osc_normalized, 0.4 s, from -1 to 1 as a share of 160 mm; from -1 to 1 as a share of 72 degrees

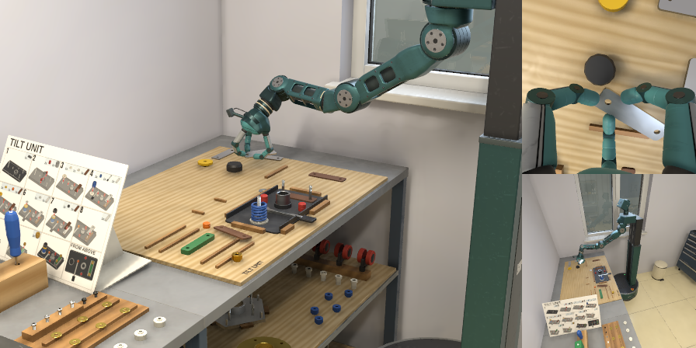R 697 2 844, 24 5 -97, -33 -94 -13, 34, tips 0 -23 135, 23 13 136, -23 13 136. Base. Camera -613 2077 1629, 49 -81 -33, -85 -52 0

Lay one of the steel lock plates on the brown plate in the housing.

[0.017, 0.130, 0.019, -0.104, -0.109, 0.359, 0.75, 0.000, 0.000, 0.000, 0.000, 0.000, 0.000, 0.000, 0.000, 0.000, 0.000, 0.000, 0.000]
